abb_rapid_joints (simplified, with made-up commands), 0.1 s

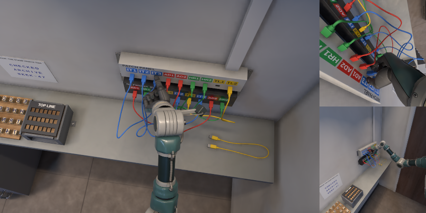R joints 52 22 -8 83 41 -86 170, 749 -213 1184, 92 38 -10, -11 1 -99, 15, tips 16 25 124, 15 67 125, 7 44 74, -10 40 65, -22 39 59. Torso joints 789. Base. Camera 307 -292 2076, 38 6 -93, 15 -99 0
MoveAbsJ [52.0,22.1,-8.4,82.5,40.9,-85.7,170.1], v10, fine, tool0;
g_MoveTo 14.9;
Set_thumb [16.0,25.2,124.4];
Set_index [14.8,66.7,125.2];
Set_middle [6.7,43.5,73.6];
Set_ring [-10.2,40.4,64.8];
Set_little [-21.6,39.3,59.3];
Set_torso [789.0];
Set_base [0.0,0.0,0.0];

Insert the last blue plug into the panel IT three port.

MoveAbsJ [51.6,21.7,-8.0,83.4,39.7,-86.3,170.1], v40, fine, tool0;
g_MoveTo 12.4;
Set_thumb [15.4,27.4,124.4];
Set_index [14.7,66.1,125.2];
Set_middle [6.7,43.1,74.0];
Set_ring [-9.9,39.7,69.0];
Set_little [-21.5,39.5,60.8];
Set_base [-0.1,0.0,0.0];
